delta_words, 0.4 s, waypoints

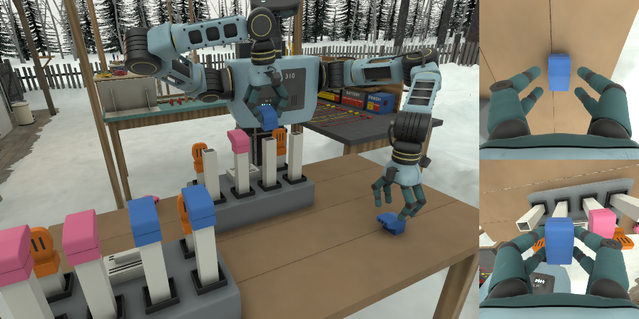R 66 192 751, 7 99 14, -96 11 -26, 34, tips 19 -24 130, 19 26 131, -19 25 131, -19 -25 131. L 389 427 627, 0 100 0, 40 0 -92, 52, tips 19 34 131, 19 -34 131, -19 -34 131, -19 34 131. Base. Camera 505, -2 40 92, 100 4 0

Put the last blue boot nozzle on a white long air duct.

R left 3 down 24 away 10 tipaway 1 ccw 7 close 15t500520493i500468486m500469486r500530487 L right 0 open 1t500500500i500500500m500500501r500500500 B500500500
